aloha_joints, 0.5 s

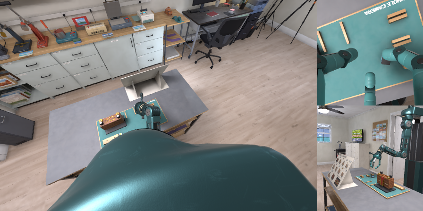R joints 18 -3 116 41 -72 113, 475 -41 150, 39 -3 -92, -66 -70 -26, 44, tips 0 -30 152, 26 15 152, -26 15 153. Torso joints 841. Base. Camera 92 -23 858, 46 -18 -87, -35 -94 0
[0.314, -0.053, 2.030, 0.724, -1.264, 1.980, 0.30, 0.000, -0.030, 0.152, 0.026, 0.015, 0.152, -0.026, 0.015, 0.153, 0.841, 0.000, 0.000, 0.000]

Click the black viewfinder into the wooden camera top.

[0.348, 0.133, 1.670, 0.602, -1.426, 2.125, 0.30, 0.000, -0.031, 0.152, 0.026, 0.016, 0.152, -0.026, 0.015, 0.152, 0.841, 0.000, 0.000, 0.000]
